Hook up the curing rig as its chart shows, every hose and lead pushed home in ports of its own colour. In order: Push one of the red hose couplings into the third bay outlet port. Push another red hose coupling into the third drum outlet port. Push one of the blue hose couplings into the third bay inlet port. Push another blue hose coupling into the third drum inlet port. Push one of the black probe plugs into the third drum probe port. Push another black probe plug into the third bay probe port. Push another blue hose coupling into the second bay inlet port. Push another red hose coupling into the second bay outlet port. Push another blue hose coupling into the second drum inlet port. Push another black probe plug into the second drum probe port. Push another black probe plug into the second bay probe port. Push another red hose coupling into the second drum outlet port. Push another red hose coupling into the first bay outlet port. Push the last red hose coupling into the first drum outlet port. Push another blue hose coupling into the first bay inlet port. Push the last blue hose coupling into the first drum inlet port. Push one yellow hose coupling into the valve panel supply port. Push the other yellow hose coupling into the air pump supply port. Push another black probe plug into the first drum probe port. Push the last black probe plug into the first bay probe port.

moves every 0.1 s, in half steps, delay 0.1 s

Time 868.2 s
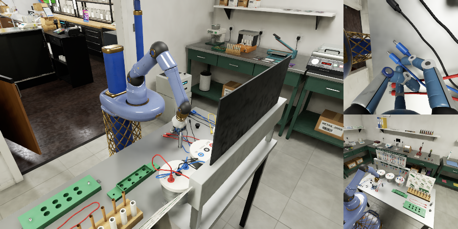C531 R508692531485588545527547416021t500528599i513503642m486504643e483569533

Rt500500502i501502503m498503504
Rt500500502m504502502
Ri498500502m507502502
Ri497501502m507504502
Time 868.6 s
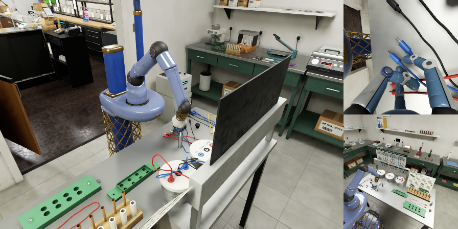C531 R508692531485588545527547416024t500528602i516505644m486504644e483568533

Ri496502502m504505503
Ri497504502m498507503
Ri498505501m492509503
Rt500500498i501506500m492507501
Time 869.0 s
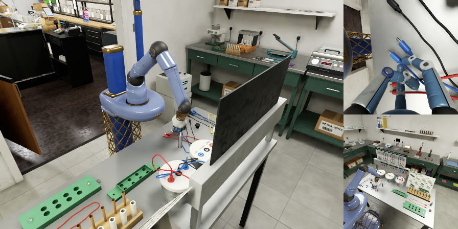C531 R508692531485588545527547416018t500528602i512504646m491505645e483568533

Ri496504501m500503501
Ri484494490m515493490
Ri483495490
Ri485496491m514495491
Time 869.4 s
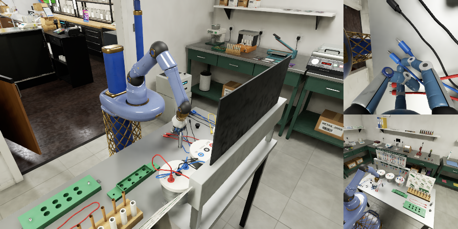C531 R508692531485588545527547416015t500528600i508502643m491503643e483569533

Rt500500501i486499493m513498493
Rt500500502i486500493
hold
hold
hold
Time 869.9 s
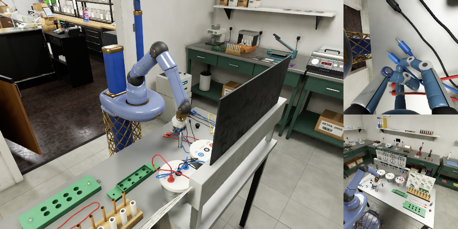C531 R508692531485588545527547416015t500528602i508502643m491502643e483569533

hold
hold
R500482500
R500460500499498498500
R504434500498486492500
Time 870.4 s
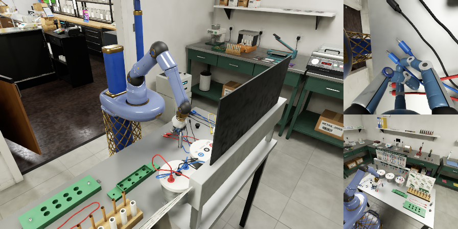C531 R508690531485588545527547416015t500528602i508502643m491502643e482566535

R512416496497472486500
R519410493494458480500
R525414492493450477500
R532422488492442475500
